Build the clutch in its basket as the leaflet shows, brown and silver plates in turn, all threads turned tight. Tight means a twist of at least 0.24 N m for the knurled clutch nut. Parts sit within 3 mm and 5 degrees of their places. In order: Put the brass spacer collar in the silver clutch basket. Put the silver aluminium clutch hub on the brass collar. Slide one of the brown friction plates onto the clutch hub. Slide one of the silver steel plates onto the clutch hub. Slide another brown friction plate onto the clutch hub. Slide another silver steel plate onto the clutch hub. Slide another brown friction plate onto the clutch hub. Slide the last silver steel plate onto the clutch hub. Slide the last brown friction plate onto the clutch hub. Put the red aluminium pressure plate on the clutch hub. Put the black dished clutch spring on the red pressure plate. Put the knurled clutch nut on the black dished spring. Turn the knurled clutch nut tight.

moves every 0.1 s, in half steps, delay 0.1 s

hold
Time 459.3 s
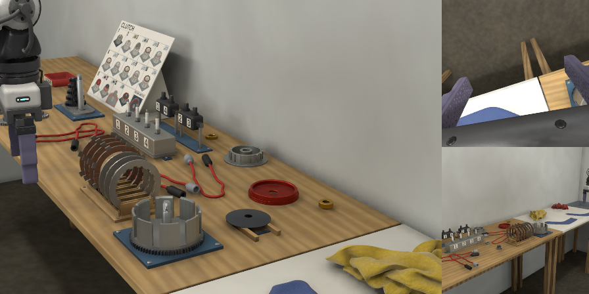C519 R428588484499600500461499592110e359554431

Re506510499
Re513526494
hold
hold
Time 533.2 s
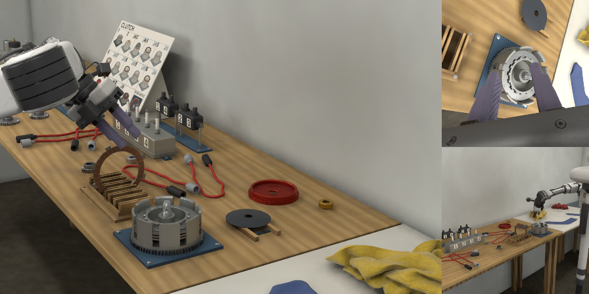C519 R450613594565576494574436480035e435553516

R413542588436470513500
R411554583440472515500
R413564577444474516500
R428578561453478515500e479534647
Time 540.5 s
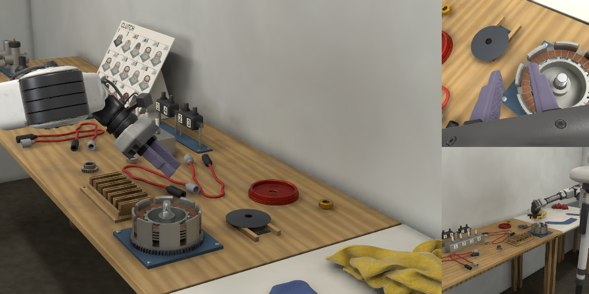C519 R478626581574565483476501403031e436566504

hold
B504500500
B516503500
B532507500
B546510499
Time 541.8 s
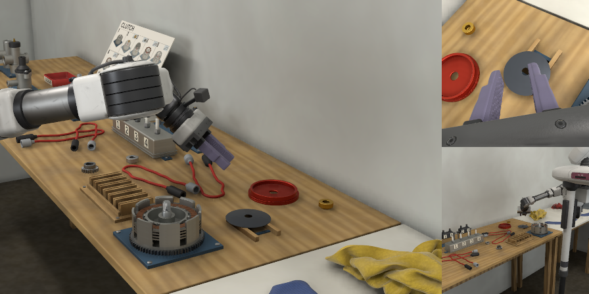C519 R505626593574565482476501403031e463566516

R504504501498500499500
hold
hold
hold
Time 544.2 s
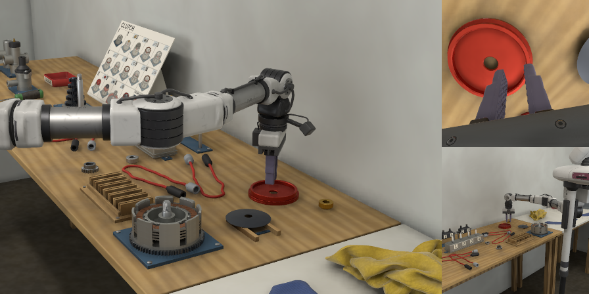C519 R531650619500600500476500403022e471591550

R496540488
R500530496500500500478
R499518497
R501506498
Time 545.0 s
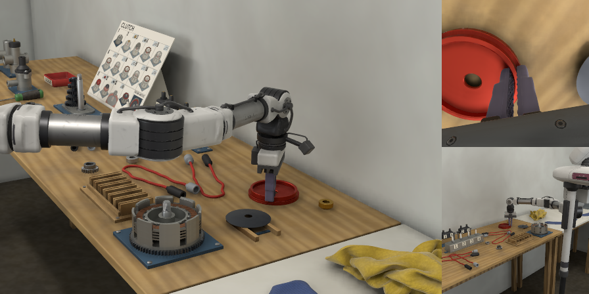C519 R530657617500600500476500403006e471594548

hold
R499478497
R493458495
R474438479
R449434460e499466422
R428436439e491466395
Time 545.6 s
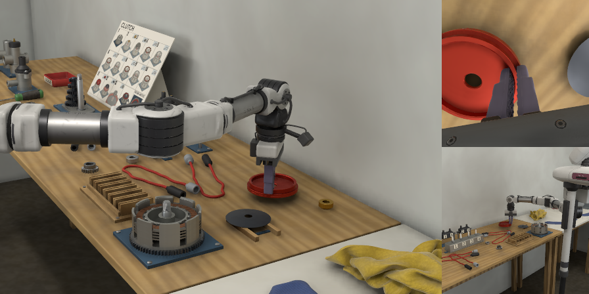C519 R527649614500600500476500403006e471590540

R412442428500500500500e482470385
R403454420e471478379
R400458417e463482382
R399462414e459488389
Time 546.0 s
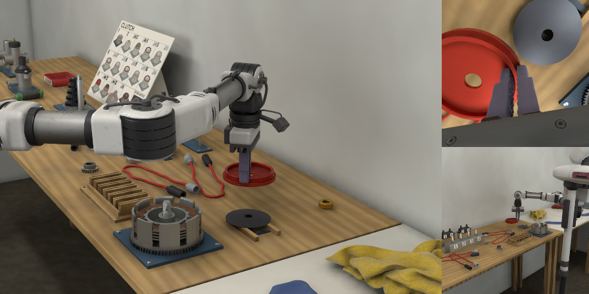C519 R510639600501600500476500403006e466584517

R398464416e452484394
R400470417e446486399
R399476414e437490399
R401478413
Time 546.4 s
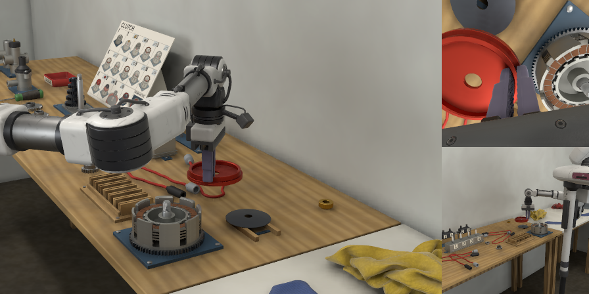C519 R490632583501600500476500403006e456582496

R403484414500500500500
R421494429
R443506449e448504447
R470508473e471504471
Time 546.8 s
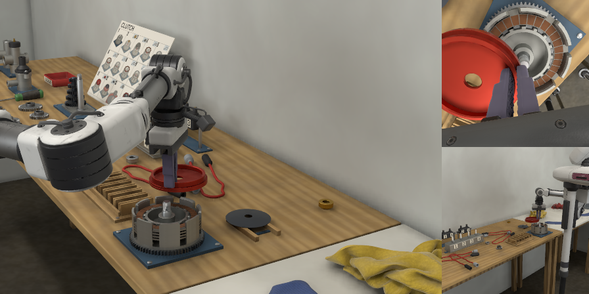C519 R472630567501600500476500403006e443583481

hold
R498498499
R500498500
hold
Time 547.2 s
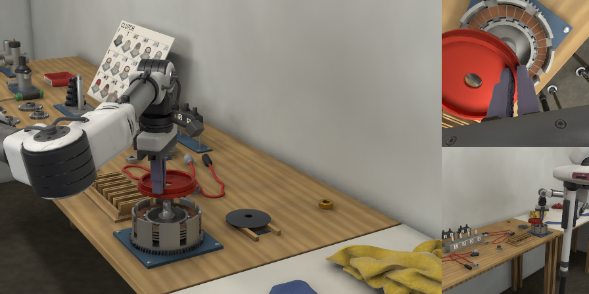C519 R470631565500600500476500403006e442583480

hold
R500504483503500499500
R500508463504500500500
R500510452504502500500
R501510455504502500500
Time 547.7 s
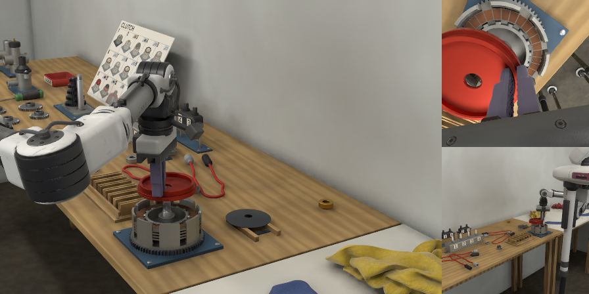C519 R470632560500600501476501403006e436586475

R501516470e468510477
R500524485
R500530496
R500532500
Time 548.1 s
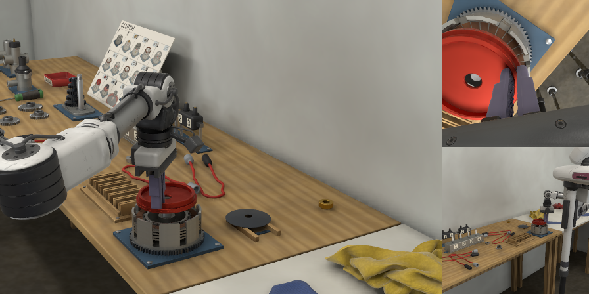C519 R470636555500600502475502403006e432588472

R500526500
R500520500501500498510
R500512500
hold
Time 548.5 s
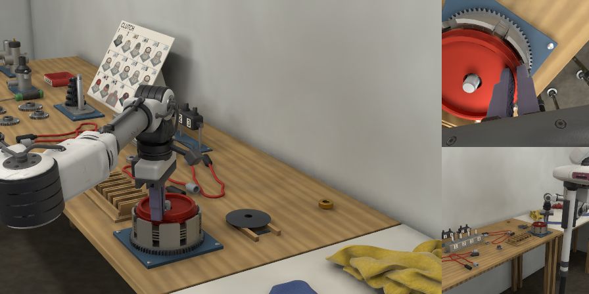C519 R470642554501600502475502403006e431591471

R500500500502500501500
R500500500
hold
hold
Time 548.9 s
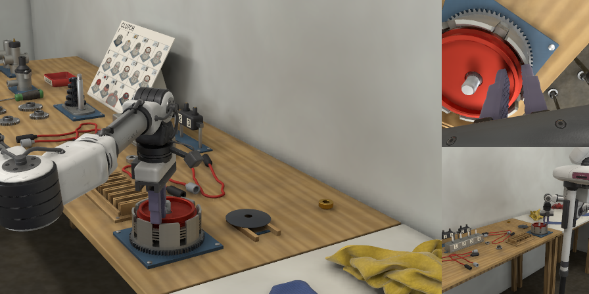C519 R470642555501600503475503403016e431591471

hold
R505488504500502500540
R514476512500506500540
R542472534499518502540
R572476557499530502540
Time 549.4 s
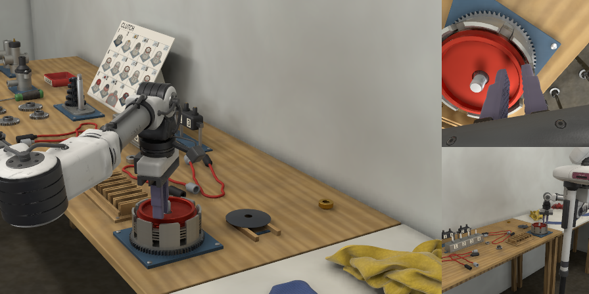C519 R473638557501600503470503405027e435590474

R594482572499542502540e587472578
R604490580499550502540e587476589
R607498582500556500540e580482595
R609510583498556499540e576496601
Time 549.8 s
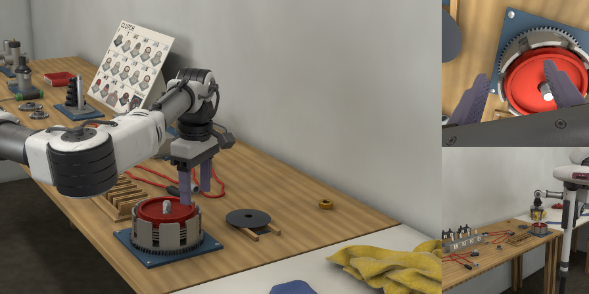C519 R493636573500600502441501419079e453585492

R607524582498554499531e565500601
R601534577500550500500
R579544560500540500500
R555542539500526500500
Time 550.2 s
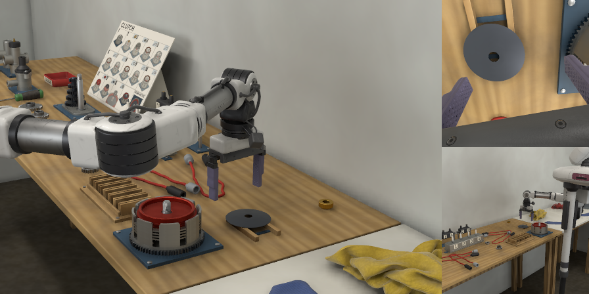C519 R513642588499600500417500444110e464587512

R527530519499512497500
R510512506
R503502499501502498500
hold
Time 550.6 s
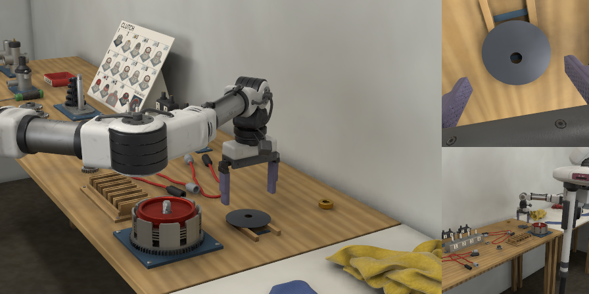C519 R516645590500600500414500449110e466589515

hold
R500526500
R501550498497498501500e503518508
R501558498
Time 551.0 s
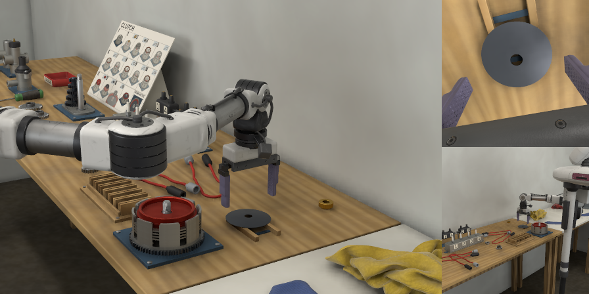C519 R516650590500600500414499449110e466591515

R503546499
R498536499
R500522500500500500479
R498510499
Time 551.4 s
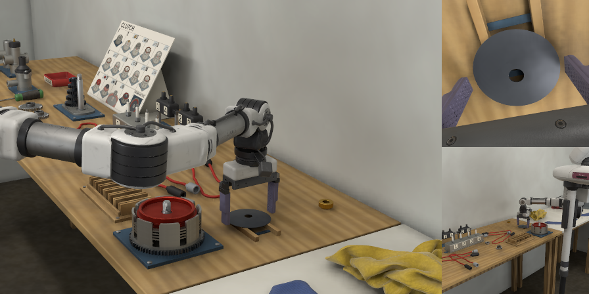C519 R517658590499600499414499448110e466595516

hold
hold
hold
hold
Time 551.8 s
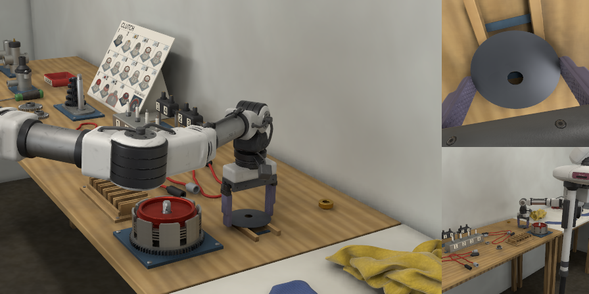C519 R516658590499600499415499448099e466595516

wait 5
R497498501
hold
R500498500
hold
hold
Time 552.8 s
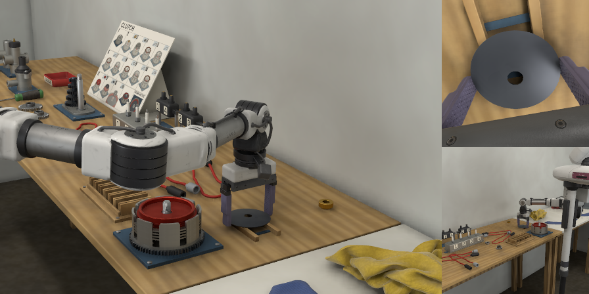C519 R516658590499600499415499448099e466595516

R498478499
R494454498
R477428488e494458478
R456416476
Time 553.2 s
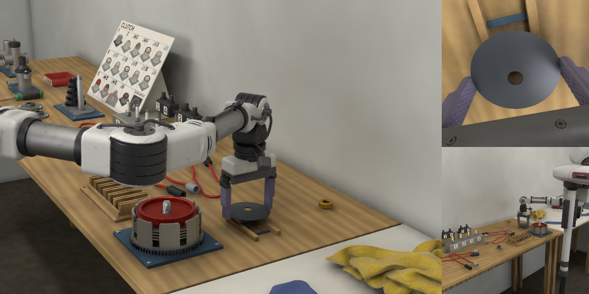C519 R514650589499600499415499448099e465591514

R431416462
R414428452
R399446446500500500500e452474416
R391462443e446476416
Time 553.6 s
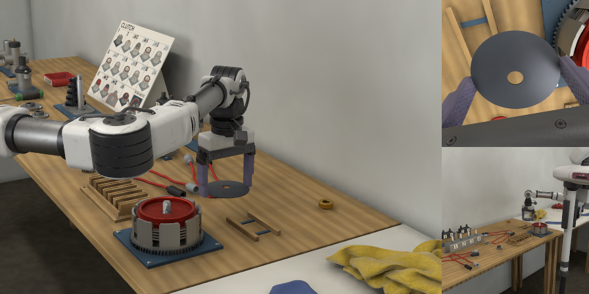C519 R499636581500600500414500448099e458584500

R388478442e442486419
R391490443e441500422
R407500452502500501500e447504440
R432504466
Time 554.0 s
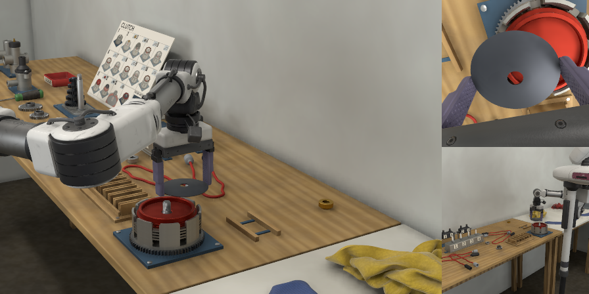C519 R478633570501600500415501448099e447583485

R462502482
hold
hold
hold
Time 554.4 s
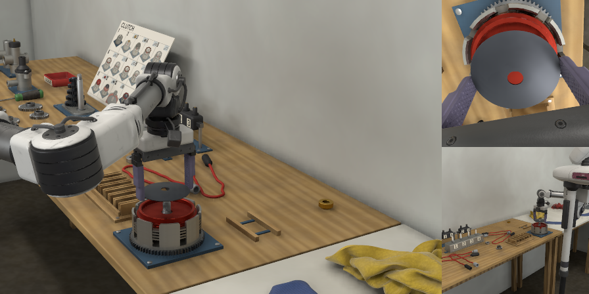C519 R473633567500600500414500448099e444583482

R501518498
R501536498
R501540498
R500530500500502500510
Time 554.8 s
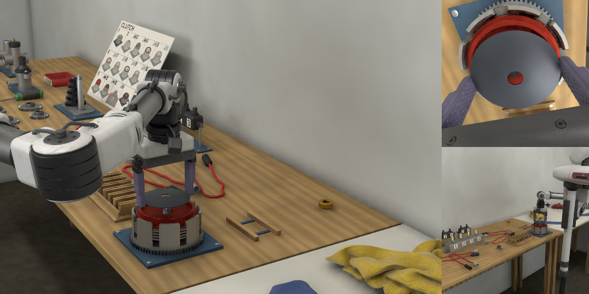C519 R473638567500600500414500448099e444586481

R500516500498502499509
R500508500
hold
hold
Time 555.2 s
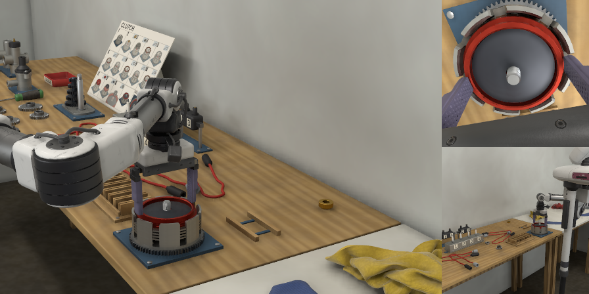C519 R473641567500600500414500449109e444587482

hold
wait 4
R497482507
R492466520500500500460
R480460556500500500460e536472538
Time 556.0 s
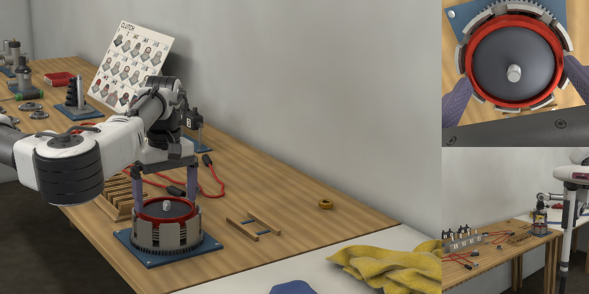C519 R472637569500600500414500449094e445586483

R468466591500502500460e557470566
R459480619502504501500e572474596
R456494631501506503500e575482614
R455506635e570488625
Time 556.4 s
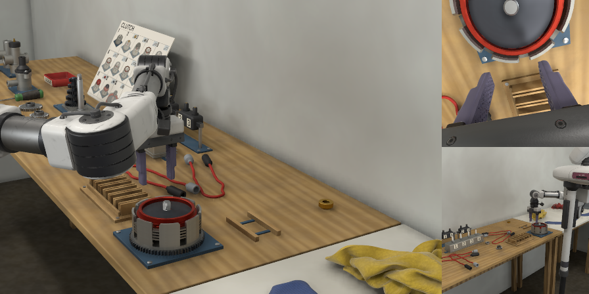C519 R465633590500600500413500451054e458581501

R456512635500504500500e562494635
R458516636500506500500e552502639
R460518637502506501500e539502639
R460518637502506501500e527500638
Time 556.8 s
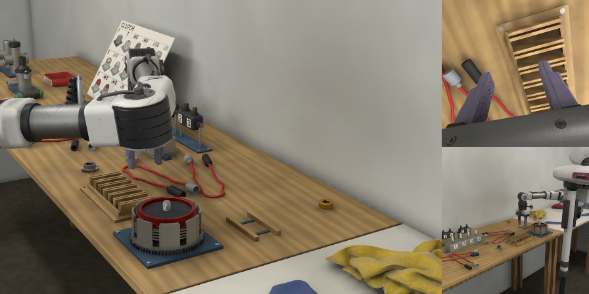C519 R456636618500600499411499454054e469580529

R463520636502506501500
R465520637502506501500
R466522637502506501500e492512643
R468522638e482508637
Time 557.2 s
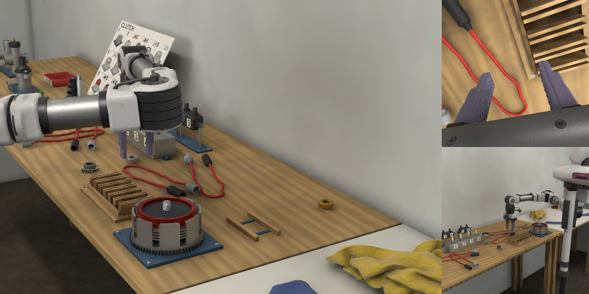C519 R449640646499600499409499458054e470582558

R468522638501504498500e470512639
R471522637501504498500e460514633
R474522634503504499500e451516627
R479520610502504501500e452516604
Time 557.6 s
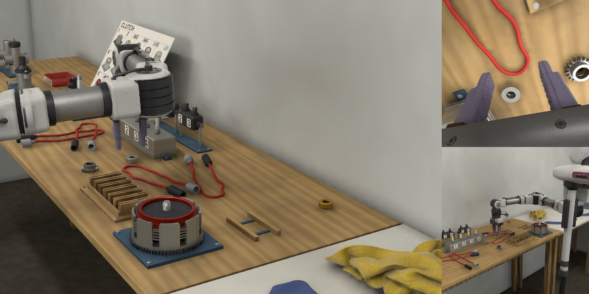C519 R442644673500600499408500461054e462584585

R484516582e460508572
R495510545e477506536
hold
hold
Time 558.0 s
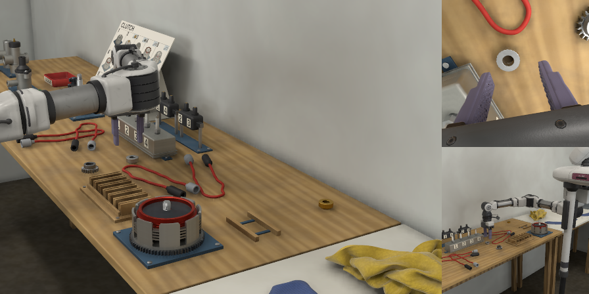C519 R440647684500600499408499462054e456586596

hold
hold
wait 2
R500502500
hold
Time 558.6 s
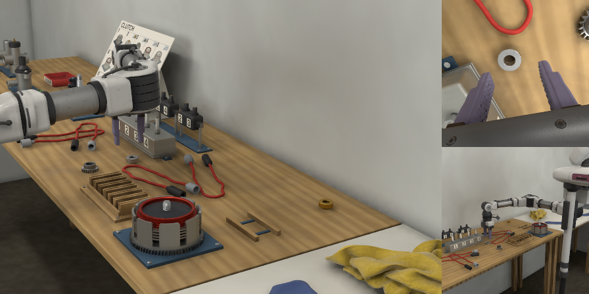C519 R440646684500600500408500462054e457585595

hold
hold
R504520501
R509540504
R510554502
